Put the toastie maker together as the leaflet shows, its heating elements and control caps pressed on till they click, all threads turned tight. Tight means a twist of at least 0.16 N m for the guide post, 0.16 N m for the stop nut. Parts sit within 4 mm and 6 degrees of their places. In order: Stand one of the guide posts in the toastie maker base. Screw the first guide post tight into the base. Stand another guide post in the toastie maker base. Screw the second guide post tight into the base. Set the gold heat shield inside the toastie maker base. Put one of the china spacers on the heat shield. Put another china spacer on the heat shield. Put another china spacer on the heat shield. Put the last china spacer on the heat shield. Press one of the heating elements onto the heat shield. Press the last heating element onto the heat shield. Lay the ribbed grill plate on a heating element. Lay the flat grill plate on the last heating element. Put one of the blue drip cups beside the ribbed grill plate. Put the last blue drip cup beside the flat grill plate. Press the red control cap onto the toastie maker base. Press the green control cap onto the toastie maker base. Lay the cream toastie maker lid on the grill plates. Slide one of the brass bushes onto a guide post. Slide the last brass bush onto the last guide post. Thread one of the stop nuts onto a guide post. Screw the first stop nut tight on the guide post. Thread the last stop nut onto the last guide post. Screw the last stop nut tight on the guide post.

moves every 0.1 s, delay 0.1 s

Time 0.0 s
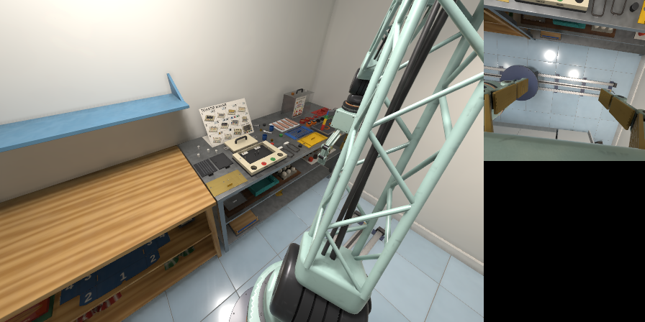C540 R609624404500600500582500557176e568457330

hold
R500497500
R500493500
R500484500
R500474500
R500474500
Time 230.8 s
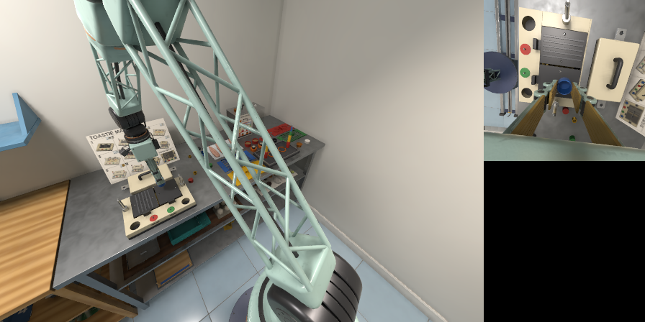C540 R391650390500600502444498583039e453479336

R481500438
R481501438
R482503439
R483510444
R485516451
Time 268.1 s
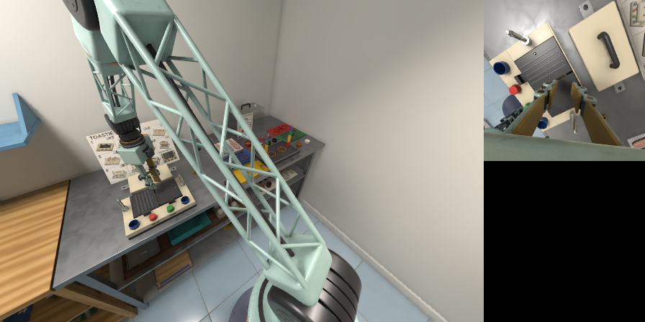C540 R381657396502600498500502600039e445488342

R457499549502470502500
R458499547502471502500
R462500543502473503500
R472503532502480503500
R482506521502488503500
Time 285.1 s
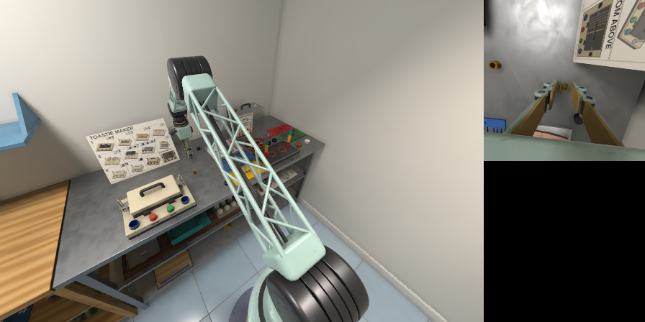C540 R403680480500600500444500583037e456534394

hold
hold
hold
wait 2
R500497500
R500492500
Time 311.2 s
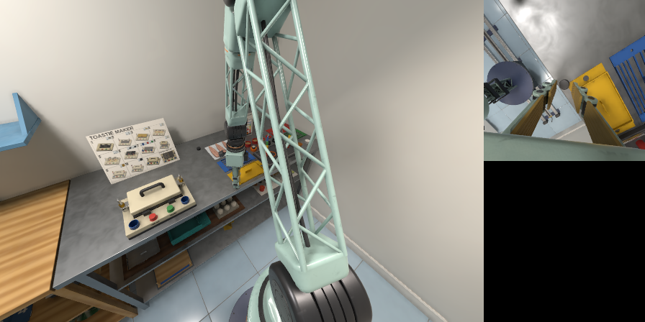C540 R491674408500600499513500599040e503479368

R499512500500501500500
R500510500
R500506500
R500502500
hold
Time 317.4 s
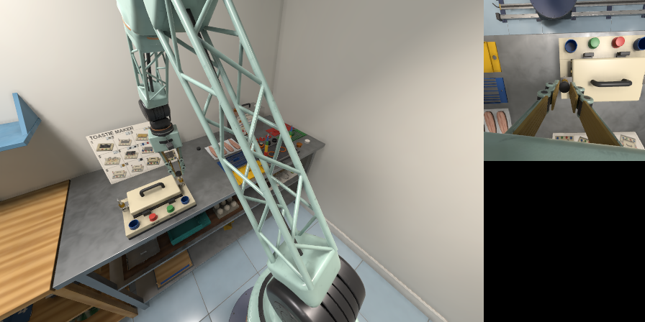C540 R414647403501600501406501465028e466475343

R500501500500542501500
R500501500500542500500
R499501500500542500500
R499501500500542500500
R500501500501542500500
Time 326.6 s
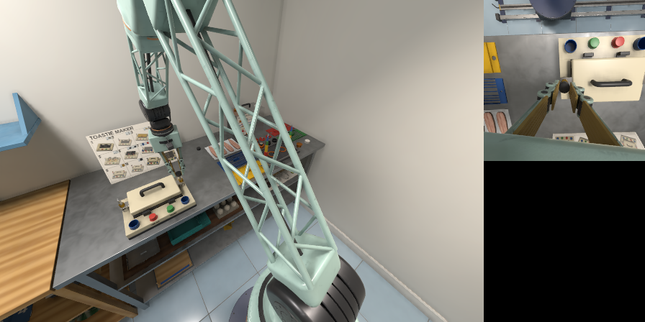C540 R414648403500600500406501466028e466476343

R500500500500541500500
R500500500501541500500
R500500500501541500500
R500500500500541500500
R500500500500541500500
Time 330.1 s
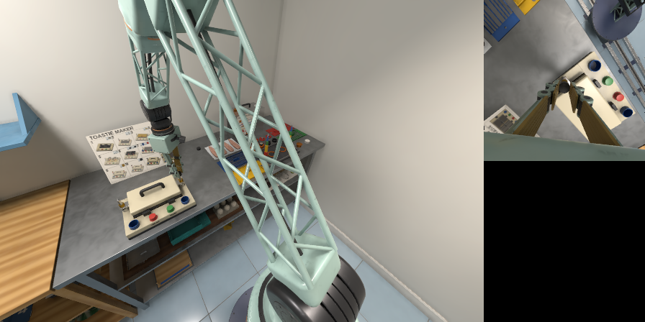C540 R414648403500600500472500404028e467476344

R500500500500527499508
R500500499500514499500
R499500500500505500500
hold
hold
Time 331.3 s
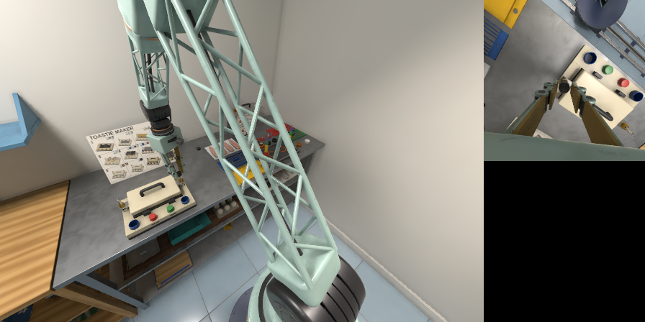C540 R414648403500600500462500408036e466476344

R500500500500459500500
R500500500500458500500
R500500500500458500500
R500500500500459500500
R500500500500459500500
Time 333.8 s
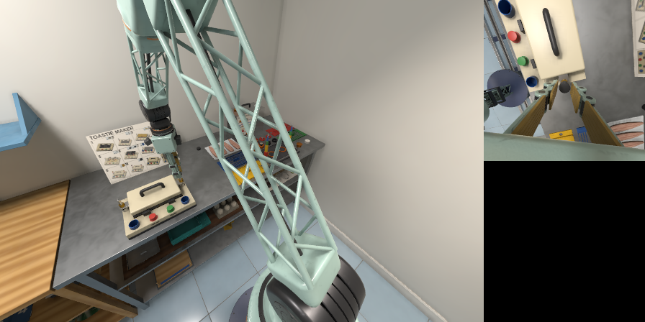C540 R414648403500600500472500596036e466476343

R500500500500459500500
R500500500500458500500
R500500500500459500500
R500500500500459500500
R500500500500459500500
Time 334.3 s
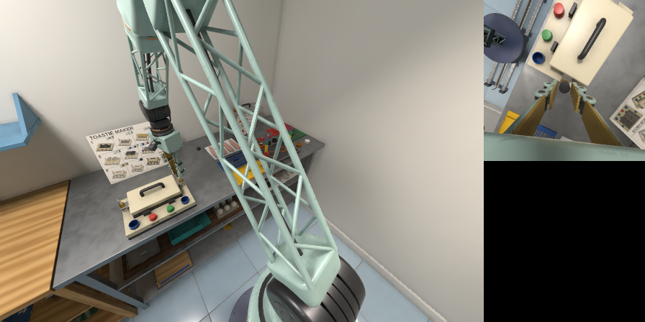C540 R414648403500600500413500549036e466476343

R500500500500459500500
R500500500500459500500
R500500500500458500500
R500500500500461500488
R500500500500473500500
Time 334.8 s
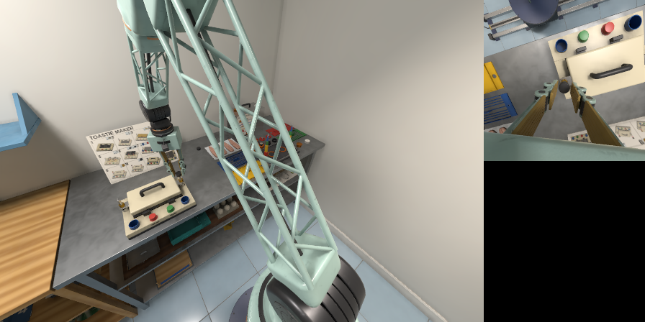C540 R414648403500600501403500475036e466476343

R500500500500486500500
hold
hold
hold
R500500500500500500493
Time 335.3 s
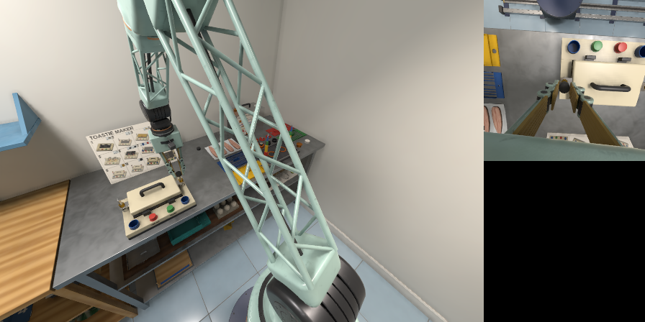C540 R414648403500600500413500451029e466475343

R500500500500500500504
hold
hold
R500500500500517500500
R500500500500534500500
R500500500500541500500
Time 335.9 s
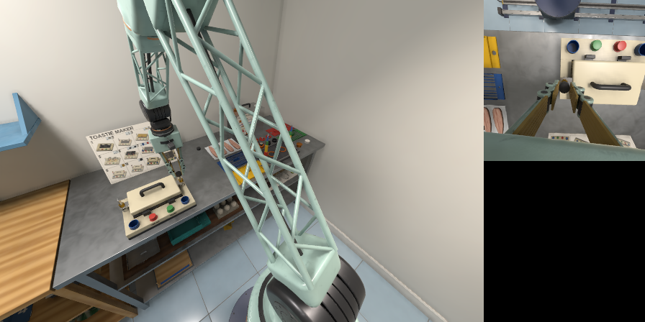C540 R414648403500600501409500459029e466475343

R500500500500541500500
R500500500500541500500
R500500500500542500500
R500500500500541500500
R500500500500541500500
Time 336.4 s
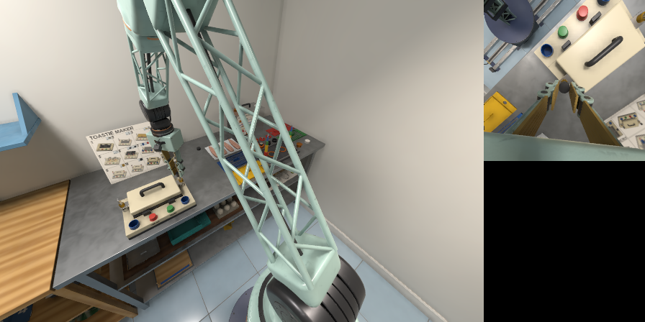C540 R414648403500600500406500533029e466476343

R500500500500542500500
R501500500500542500500
R501500500500541500500
R501500500500541500500
R501500500500541499500
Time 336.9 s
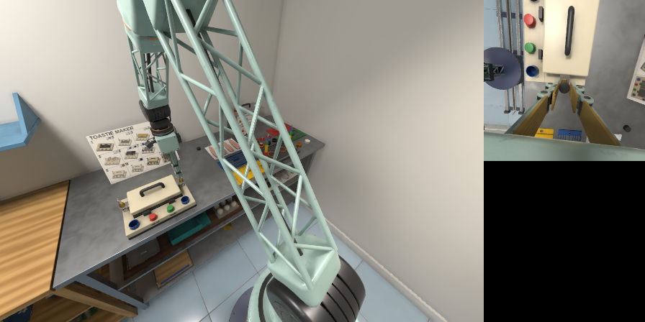C540 R414648403500600500455500589029e466476343

R501500500500541499500
R501500499500542500500
R501500499500542500500
R501500499500541500500
R501500499500541499500
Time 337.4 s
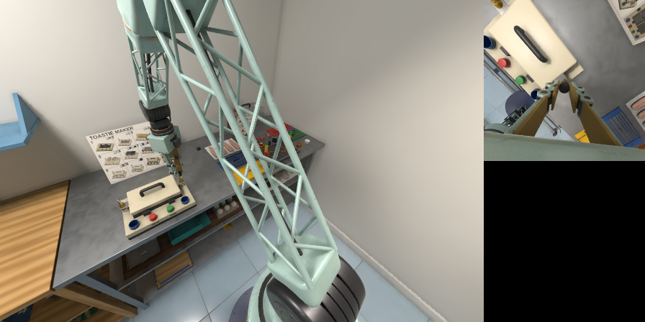C540 R414648403500600500529500596029e466476343

R501500499500541499500
R501500499500541499500
R501500499500542500500
R501500499500542500500
R501500499500541499500
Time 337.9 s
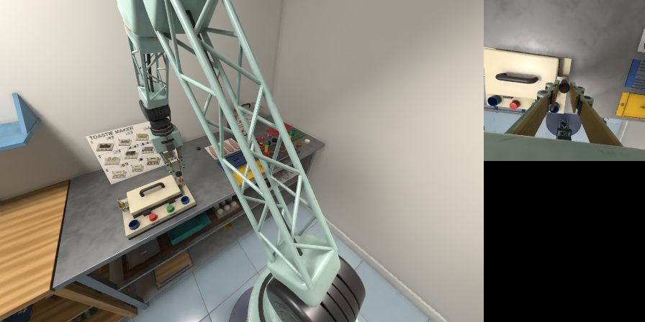C540 R414648403500600500587500549029e466476344

R500500499500541499500
R500500498500541500500
R500500498500542500500
R500500499500542499500
R500500499500541499500
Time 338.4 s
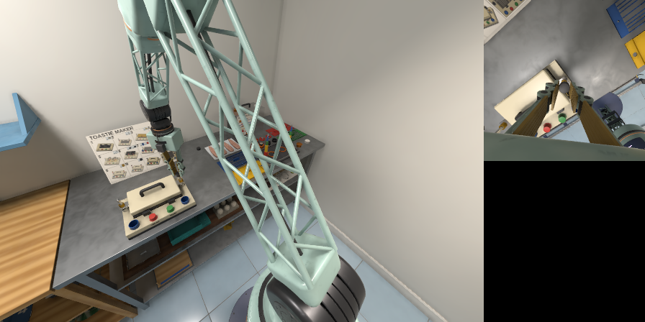C540 R414648403500600500597500475029e466476344

R500500499500541500500
R500500499500541500500
R500500499499541500500
R500500499500542500500
R500500499500542500500
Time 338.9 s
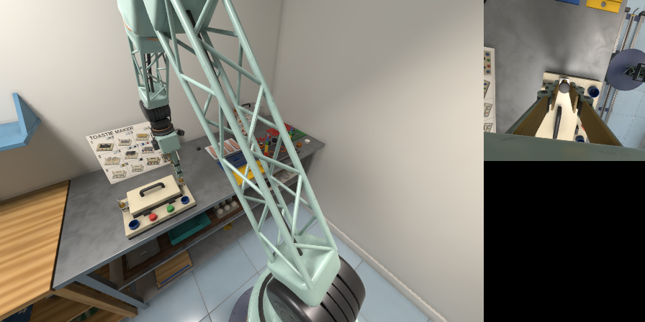C540 R414648403500600500546500411029e466476344

R499500499500541500500
R499500499500541500500
R499500499500541500500
R500500499500541501500
R500500500500539500510
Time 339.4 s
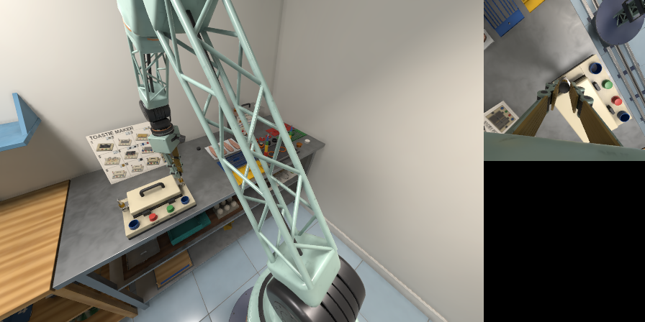C540 R414648403500600500479500402029e466476344

R499500500500528500507
R499500500500515500500
hold
hold
hold
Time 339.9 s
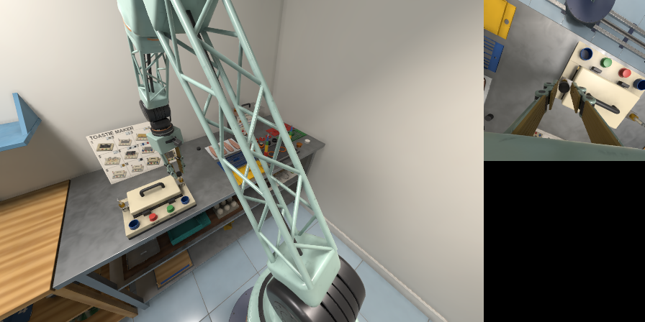C540 R414648403500600500440500420036e466476344

hold
hold
R500500500500483500500
R500500500500466500500
R500500500500459500500
R500500500500459500500
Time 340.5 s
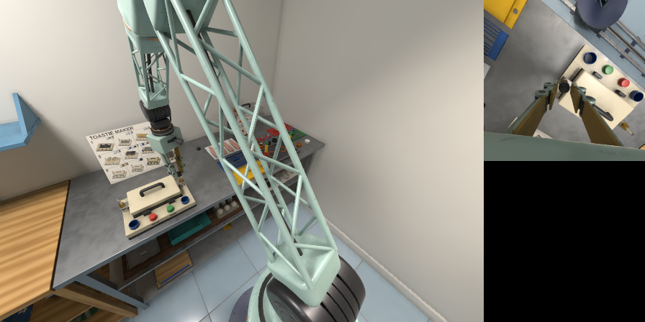C540 R414648403500600500461500408036e466476344

R500500500500459500500
R500500500500458500500
R500500500499458500500
R500500500499459500500
R500501500500459500500
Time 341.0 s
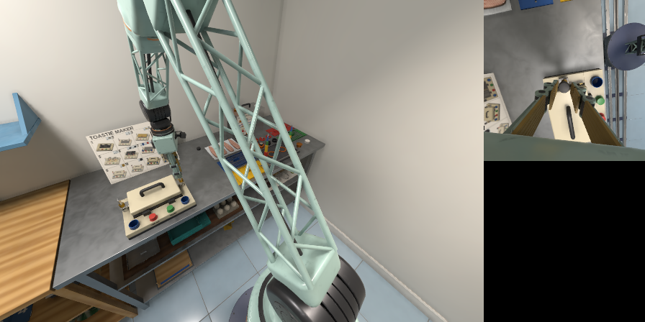C540 R414648403500600500536500407036e466476344

R500500500500459500500
R500500500500459500500
R500500500500458500500
R500500499500459500500
R500500500500459500500
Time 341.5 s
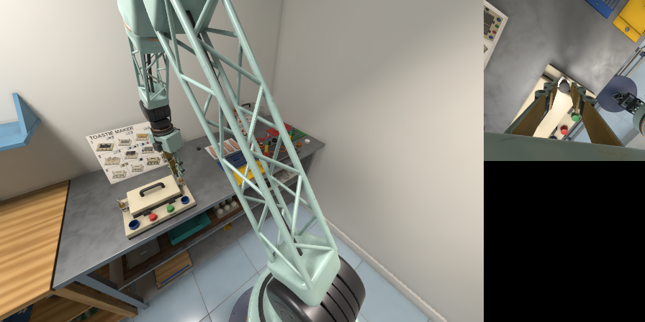C540 R414648403500600500591500458036e466476344

R500500500500459500500
R500500500500459500500
R500500500500459500500
R500500500500458500500
R500500500500458499500
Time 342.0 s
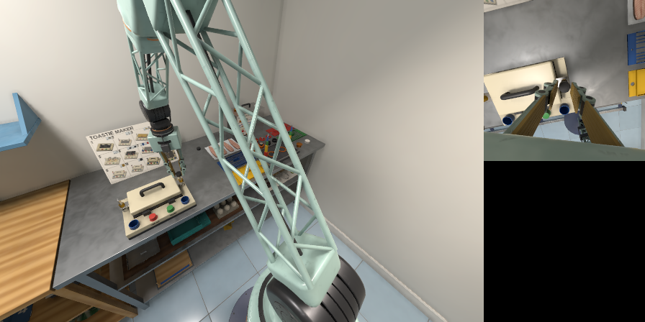C540 R414648403500600500592500539036e466476343

R500500500500459499500
R500500500499459500500
R500500500499459500500
R500500501500459500500
R500500500500459500500
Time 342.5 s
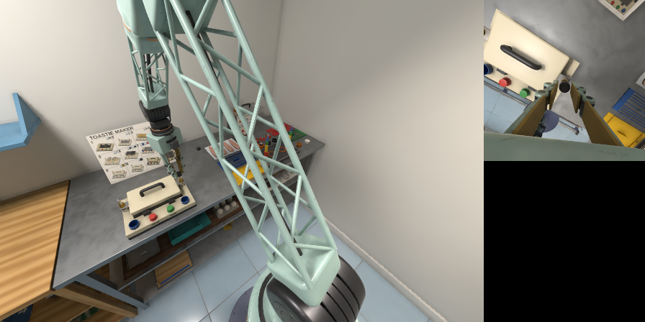C540 R414648403501600500539500592036e466476344

R501500500500459500500
R500500500500459500500
R500500500500458500500
R500500500500458500500
R500500500500459500500
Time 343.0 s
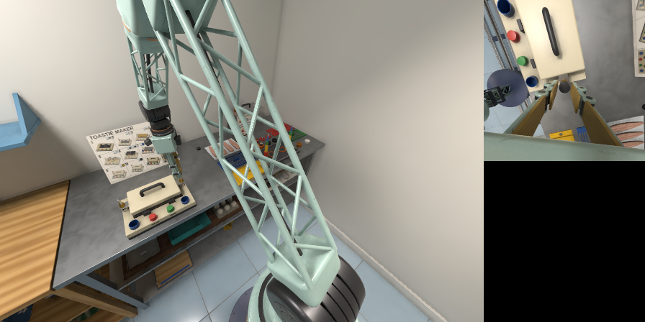C540 R414648403501600500471500596036e466476343

R499500500500459500500
R500500500500459500500
R500500500500459500500
R500500500500459500500
R500500500499459500500
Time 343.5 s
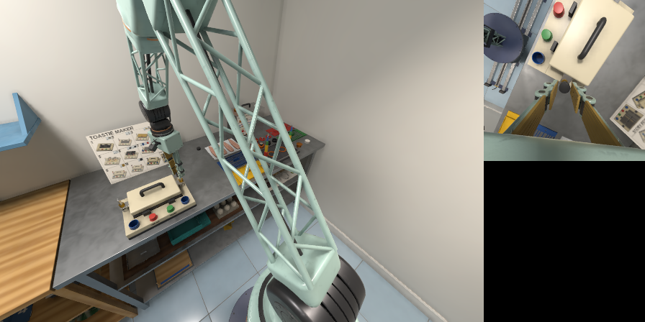C540 R414648403500600501410500543036e466476343

R500500500499459500500
R500500501500459500500
R500500500500458500500
R500500500500461500488
R500500500500473500500
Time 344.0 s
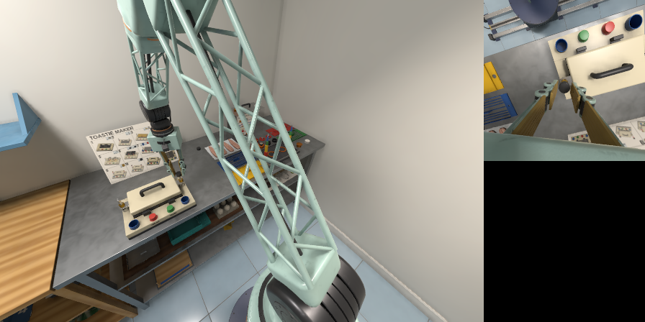C540 R414648403500600500403500476036e466476344

R500500500500486500500
R500500500500495500500
hold
R500500500500500500494
hold
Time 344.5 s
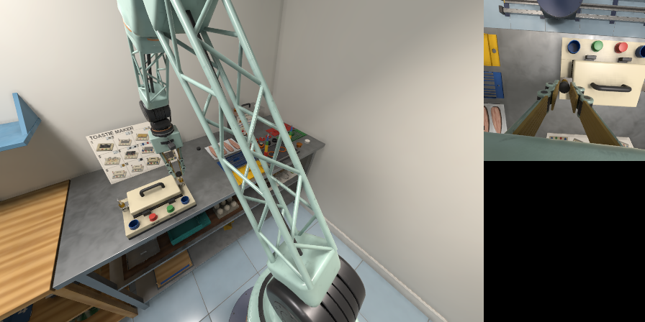C540 R414648403500600500413500450028e466476344

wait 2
R500500500500517500500
R500500500500534500500
R500500500500542500500
R500500500500541500500
R500500500500541500500
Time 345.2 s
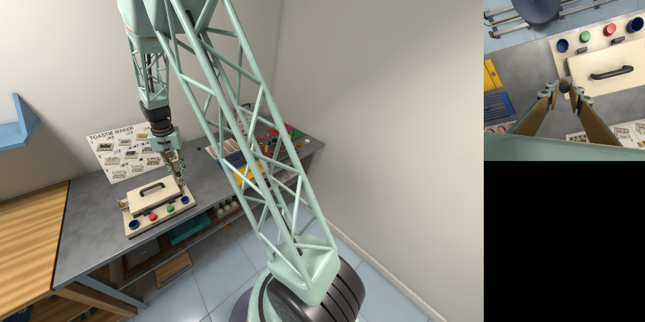C540 R414648403500600500401500488028e466476344

R500500500500542500500
R500500500501542500500
R500500500501541500500
R500500500500541500500
R500500500500541500500
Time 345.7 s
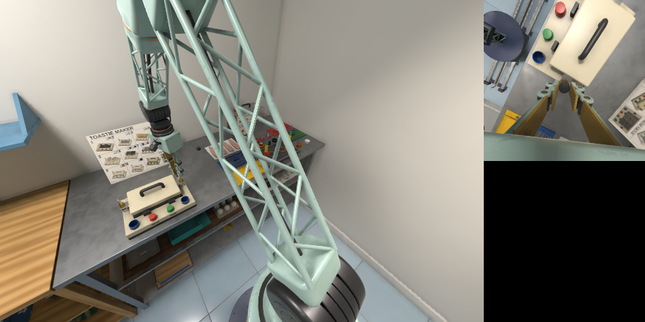C540 R414648403500600501420500560028e466476344

R500500500500542500500
R500500500501542500500
R501500500500541500500
R501500500500541500500
R500500500500541500500
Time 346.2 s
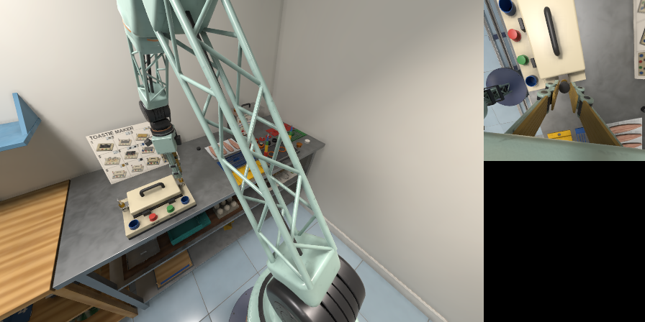C540 R414648403501600500484500599028e466476344

R500500499501542499500
R500500499501542499500
R501500499500541500500
R501500500500541500500
R501500499501541500500
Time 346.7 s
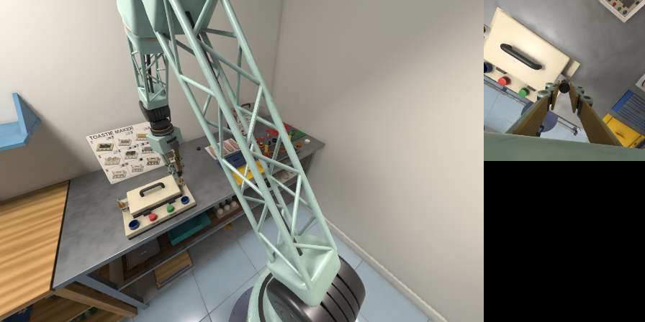C540 R414648403501600500557500582028e466476344

R500500499501542499500
R500500499500542500500
R500500499499541500500
R501500499500541500500
R500500499500541499500
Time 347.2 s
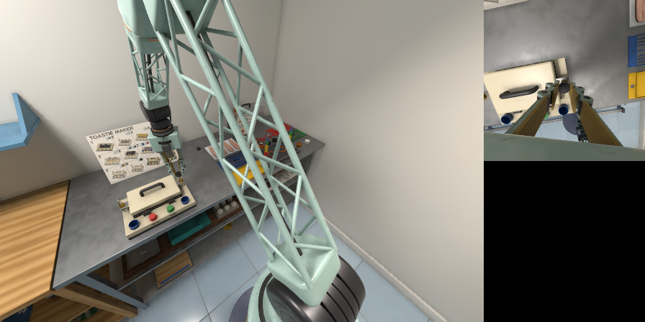C540 R414648403500600500599500513028e466476344

R500500499500541500500
R500500499500542500500
R500500499500542500500
R500500499499541500500
R500500499500541500500
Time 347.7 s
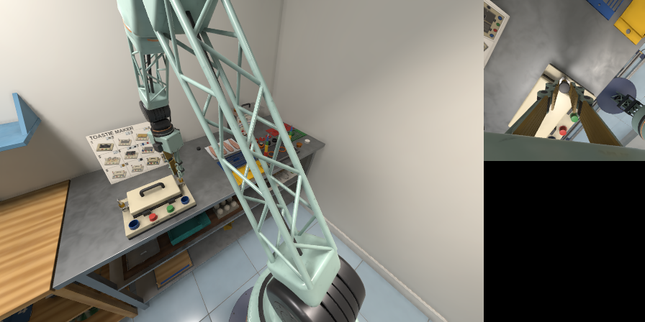C540 R414648403501600500585500447028e466476344

R500500499500542500500
R500500499500541500500
R500500499500541500500
R500500499500542500500
R500500499500542500500
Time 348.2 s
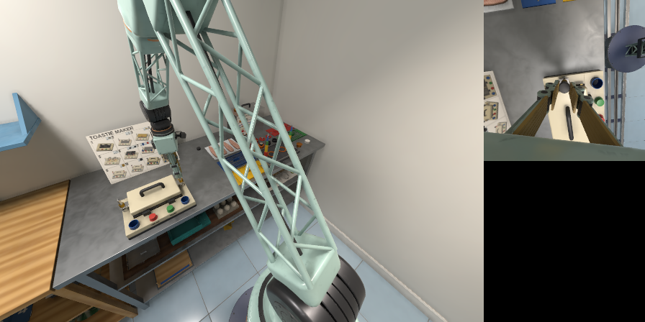C540 R414649403500600500525500403028e466476344

R500500500500541500500
R500500500500541500500
R500500500500539500510
R500500499501527500508
R500500499500514500500
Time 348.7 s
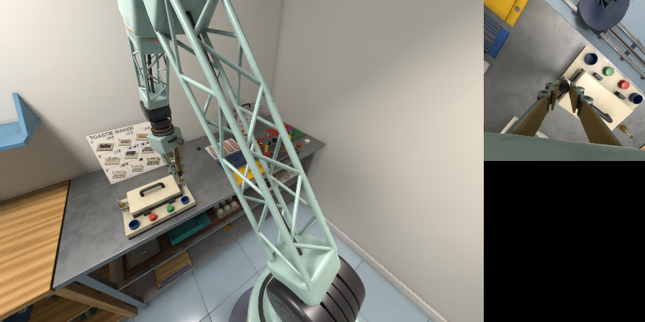C540 R414649403500600500447500415030e466476344

R500499500500505500500
hold
hold
hold
hold
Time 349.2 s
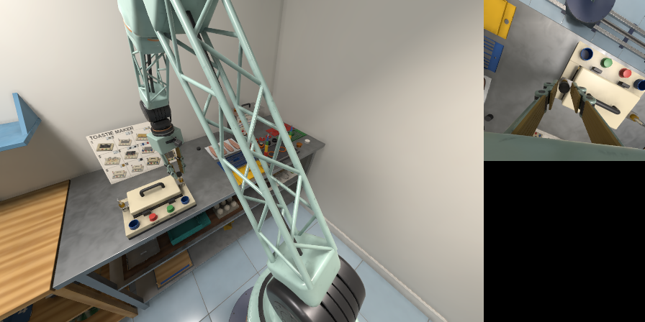C540 R414648403500600500440500420037e466476344

hold
R500500500500484500500
R500500500500467500500
R500500500500460500500
R499500500500460500500
R500500500500460500500
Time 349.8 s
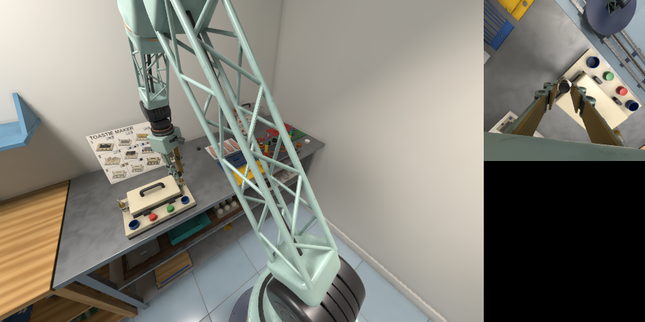C540 R414648403500600500482500402037e466476344

R500500500500460500500
R500500500499459500500
R500500500499460500500
R500500500500460500500
R500500499500460500500
